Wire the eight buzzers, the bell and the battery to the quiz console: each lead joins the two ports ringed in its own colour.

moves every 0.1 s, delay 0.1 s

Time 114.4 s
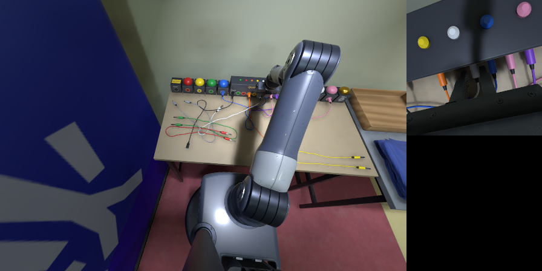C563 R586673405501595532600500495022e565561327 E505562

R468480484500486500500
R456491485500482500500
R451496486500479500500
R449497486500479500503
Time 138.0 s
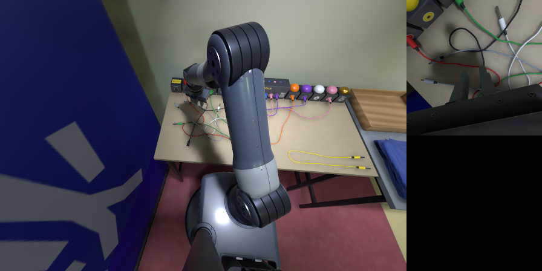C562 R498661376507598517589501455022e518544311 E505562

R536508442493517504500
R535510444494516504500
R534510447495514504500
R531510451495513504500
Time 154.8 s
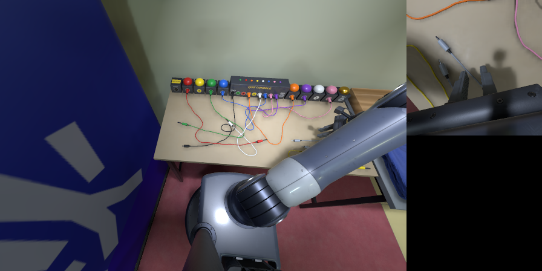C562 R644668337473594519535491593024e604559294 E505562

R473505493494485502500
R487503496496492502500
hold
hold
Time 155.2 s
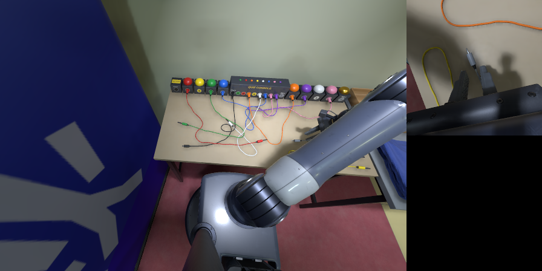C562 R631670334466594503510500599024e601558297 E505562

R499500500
hold
hold
R494505499500497499500
R487511499500493499500
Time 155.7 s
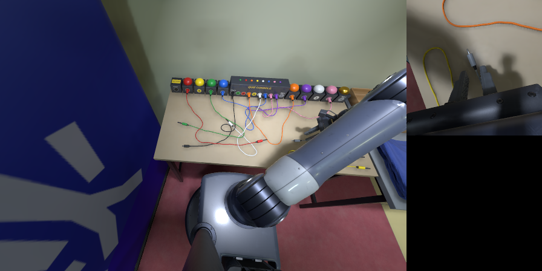C562 R631670334466594503510500600024e601558298 E505562

R485517500500492500500
R486522500500493500500
R492520500
R497515499500498500500
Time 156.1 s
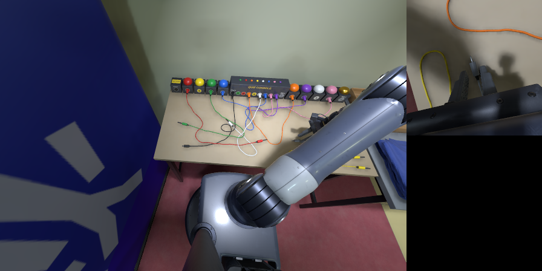C562 R626677334466594499499500600024e600559301 E505562

R500510499
R500506500
R499503500
R499503500500501500476
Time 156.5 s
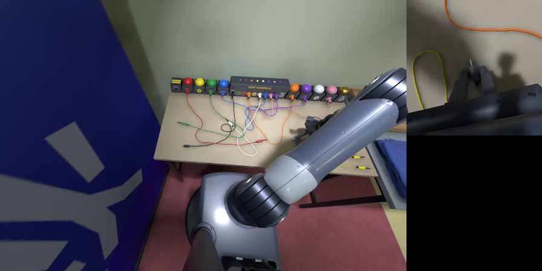C562 R625681334466594499498501600024e601562302 E505562

hold
R499503500500500500500
hold
hold
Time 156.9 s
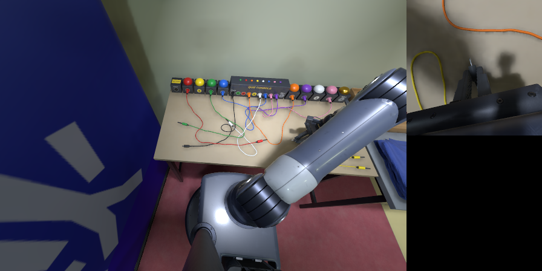C562 R625681334466594499498500600012e601562302 E505562

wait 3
R499494499500501500500
R499485502500503500500
R498473512500510500500
R496468524500519500500
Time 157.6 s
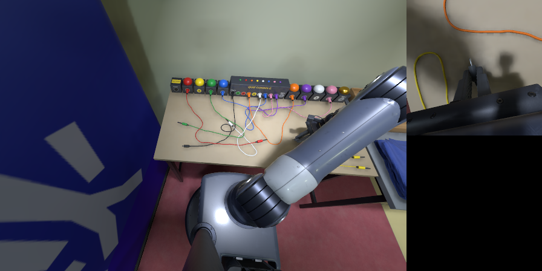C562 R625677335466594501502500600012e599558301 E505562

R495477537500530500500
R494490545500538501500
R494496550500542501500
R494498550501543500500
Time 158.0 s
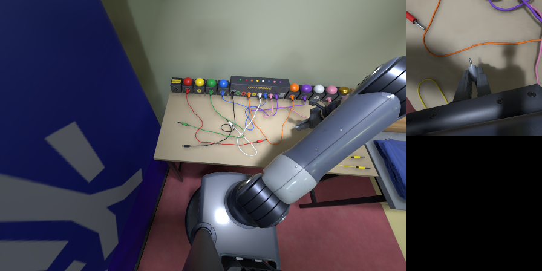C562 R623668349469594513541501591012e595555302 E505562

R494499550501543500500
R494499551501544500500
R494501552501544500500
R494503552501542500500
